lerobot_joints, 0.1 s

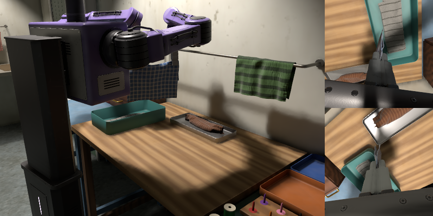R joints 98 13 92 71 -45 -119 -46, 561 -19 312, 3 -2 -100, -58 -81 0, 3. L joints 107 41 88 118 -36 -114 80, 397 98 313, -2 2 -100, 58 81 1, 3. Torso joints 821. Base. Camera -513 -853 536, 72 61 -32, 65 -76 -1
{"right_j1.pos": 98.2, "right_j2.pos": 13.4, "right_j3.pos": 92.5, "right_j4.pos": 71.4, "right_j5.pos": -45.5, "right_j6.pos": -119.2, "right_j7.pos": -45.7, "right_grip.pos": 3, "left_j1.pos": 106.6, "left_j2.pos": 40.5, "left_j3.pos": 87.8, "left_j4.pos": 118.0, "left_j5.pos": -36.3, "left_j6.pos": -114.3, "left_j7.pos": 79.8, "left_grip.pos": 3, "t1.pos": 821.3, "forward.pos": 0.0, "left.pos": 0.0, "turn_left.pos": 0.0}

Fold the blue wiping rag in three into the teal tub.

{"right_j1.pos": 98.1, "right_j2.pos": 13.1, "right_j3.pos": 92.5, "right_j4.pos": 71.1, "right_j5.pos": -45.5, "right_j6.pos": -119.1, "right_j7.pos": -46.2, "right_grip.pos": 5, "left_j1.pos": 106.6, "left_j2.pos": 40.6, "left_j3.pos": 87.6, "left_j4.pos": 118.0, "left_j5.pos": -35.9, "left_j6.pos": -114.2, "left_j7.pos": 80.2, "left_grip.pos": 5, "t1.pos": 821.2, "forward.pos": 0.0, "left.pos": 0.0, "turn_left.pos": 0.0}
